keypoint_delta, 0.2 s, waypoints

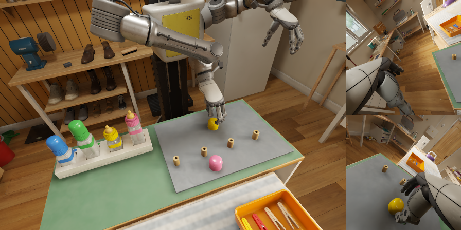R 127 497 540, 0 100 0, 30 0 -95, 57, tips 13 14 134, 25 87 135, 7 87 135, -11 43 71. L 414 318 739, 0 100 0, -67 0 74, 104, tips 9 10 133, 25 -112 135, 7 -113 135, -11 -113 131. Base. Camera 1413, -6 66 74, 100 9 0

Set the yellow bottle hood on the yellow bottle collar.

R499500499501500495497500503t500501500i500500500m500499500r500500499 L499500500502500500501500499 B500501500
